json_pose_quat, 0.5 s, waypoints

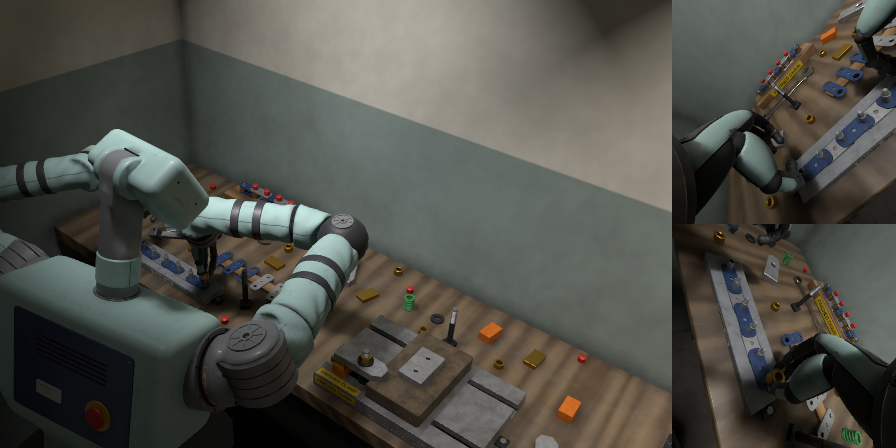R 418 100 53, -16 -5 -99, 93 32 -17, 13, tips 13 26 104, 18 53 106, 3 50 105. L 450 278 91, -1 -1 -100, -98 19 1, 16, tips 14 -20 91, 14 -59 92, 5 -37 63. Base. Camera -497 -643 942, 75 37 -55, 46 -89 4
{"right": {"position": [0.418, 0.100, 0.053], "rotation": [0.050, -0.580, -0.810, 0.069], "gripper": 0.013, "thumb": [0.013, 0.026, 0.104], "index": [0.018, 0.053, 0.106], "middle": [0.003, 0.050, 0.105]}, "left": {"position": [0.450, 0.278, 0.091], "rotation": [0.005, 0.635, -0.772, -0.001], "gripper": 0.016, "thumb": [0.014, -0.020, 0.091], "index": [0.014, -0.059, 0.092], "middle": [0.005, -0.037, 0.063]}, "base": [0.000, 0.000, 0.000]}

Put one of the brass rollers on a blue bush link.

{"right": {"position": [0.416, 0.100, 0.051], "gripper": 0.000, "thumb": [0.014, 0.037, 0.101], "index": [0.018, 0.045, 0.103], "middle": [0.004, 0.048, 0.105]}, "left": {"middle": [0.005, -0.037, 0.062]}}
